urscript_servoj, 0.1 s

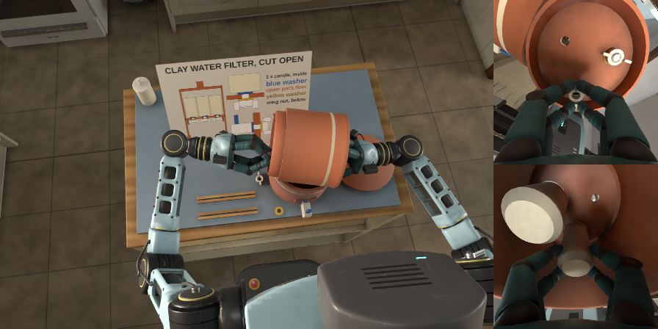R joints 5 36 -19 105 131 -69 115, 391 -63 1089, -5 99 13, -38 10 -92, 35, tips 19 -25 130, 19 26 131, -19 24 131, -19 -24 130. L joints 18 25 -13 93 117 -90 142, 418 73 1092, -24 -97 -3, 59 -17 79, 0, tips 18 7 130, 19 -7 131, -19 -6 131, -19 8 130. Torso joints 791. Base. Camera 116 150 1941, 32 -3 -95, -11 -99 0
servoj([0.0796, 0.6227, -0.3259, 1.8301, 2.2858, -1.2001, 2.0117]) # right
rq_move(176) # right
set_thumb([0.019, -0.025, 0.130]) # right
set_index([0.019, 0.026, 0.131]) # right
set_middle([-0.019, 0.024, 0.131]) # right
set_ring([-0.019, -0.024, 0.130]) # right
servoj([0.3076, 0.4379, -0.2333, 1.6242, 2.0391, -1.5744, 2.4756]) # left
rq_move(255) # left
set_thumb([0.018, 0.007, 0.130]) # left
set_index([0.019, -0.007, 0.131]) # left
set_middle([-0.019, -0.006, 0.131]) # left
set_ring([-0.019, 0.008, 0.130]) # left
set_torso([0.791])
set_base([0.000, 0.000, 0.0000])

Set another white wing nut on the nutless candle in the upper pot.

servoj([0.0794, 0.6216, -0.3258, 1.8300, 2.2867, -1.2002, 2.0106]) # right
rq_move(211) # right
set_thumb([0.018, -0.009, 0.126]) # right
set_index([0.021, -0.001, 0.120]) # right
set_middle([-0.017, -0.002, 0.121]) # right
set_ring([-0.017, 0.001, 0.120]) # right
servoj([0.3046, 0.4310, -0.2411, 1.6357, 2.0313, -1.5610, 2.4818]) # left
set_thumb([0.018, -0.012, 0.120]) # left
set_index([0.019, 0.023, 0.111]) # left
set_middle([-0.019, 0.022, 0.111]) # left
set_ring([-0.019, -0.019, 0.112]) # left
set_base([0.000, 0.000, 0.0003])
